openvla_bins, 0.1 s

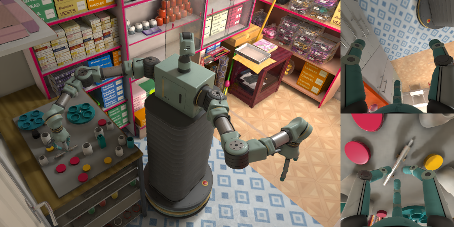R -594 190 1526, -3 71 70, -64 -55 54, 31, tips 0 -23 147, 20 11 146, -20 11 146. L 507 228 1248, -3 71 70, -76 -48 45, 142, tips 0 82 147, 71 -41 147, -71 -41 147. Base. Camera 1270, 3 -71 -70

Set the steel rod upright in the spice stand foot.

127 131 131 128 128 128 55 128 128 128 128 128 128 128 128 128 128 128 128 128 128 128 255 128 128 128 128 128 128 128 128 128 128 128 128
